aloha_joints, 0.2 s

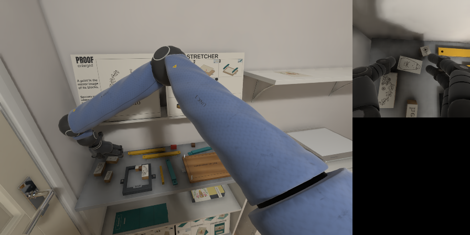R joints 110 -7 -123 87 -66 -7 -81, 856 177 49, 48 -14 -86, -12 -99 9, 73, tips 0 -48 177, 15 47 178, -15 47 178. Torso joints 596. Base. Head -16 28. Camera 145 -25 640, 85 -24 -47, -27 -96 0
[1.927, -0.127, -2.141, 1.521, -1.156, -0.120, -1.405, 0.48, 0.000, -0.048, 0.177, 0.015, 0.047, 0.178, -0.015, 0.047, 0.178, 0.596, 0.000, 0.000, 0.000, -0.271, 0.485]

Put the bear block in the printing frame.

[1.908, -0.123, -2.140, 1.517, -1.155, -0.142, -1.418, 0.48, 0.000, -0.048, 0.177, 0.015, 0.047, 0.178, -0.015, 0.047, 0.178, 0.597, 0.000, 0.000, 0.000, -0.271, 0.485]
